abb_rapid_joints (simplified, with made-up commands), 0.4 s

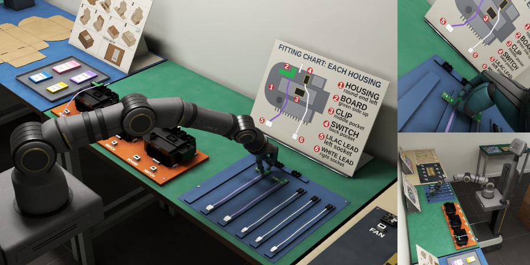R joints 26 73 2 43 19 29 -32, 666 -238 21, 0 0 -100, 99 -14 0, 5, tips 13 25 104, 13 50 105, 6 36 57. Torso joints 551. Base. Camera -460 -1128 1079, 58 61 -55, 72 -69 -1
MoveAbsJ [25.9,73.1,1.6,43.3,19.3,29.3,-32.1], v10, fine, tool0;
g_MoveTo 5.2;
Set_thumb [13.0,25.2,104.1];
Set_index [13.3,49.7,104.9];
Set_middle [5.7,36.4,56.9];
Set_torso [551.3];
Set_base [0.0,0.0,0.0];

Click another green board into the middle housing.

MoveAbsJ [26.6,66.0,2.0,49.8,19.2,30.2,-32.8], v80, fine, tool0;
g_MoveTo 0.0;
Set_thumb [14.2,36.3,101.0];
Set_index [15.7,37.7,101.0];
Set_middle [5.8,36.4,54.5];
Set_base [0.0,-0.1,0.0];
